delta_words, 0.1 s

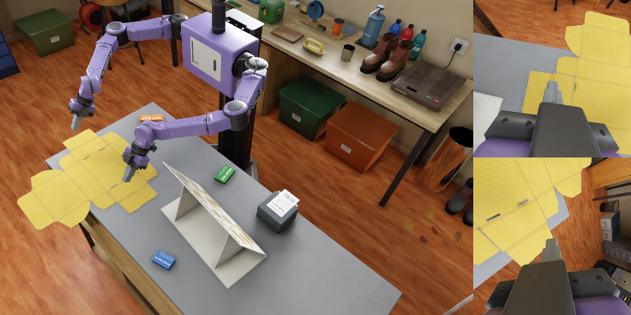R -641 1129 1140, -43 83 -36, -72 -55 -41, 0. L -363 1129 865, -41 80 -43, -71 0 70, 0. Base. Camera 2065, 4 75 66, 100 -6 0

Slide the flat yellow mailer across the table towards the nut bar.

R left 26 down 14 near 16 tipaway 1 ccw 10 tipleft 5 L left 18 down 13 near 24 tipnear 3 tipleft 3 B500500500
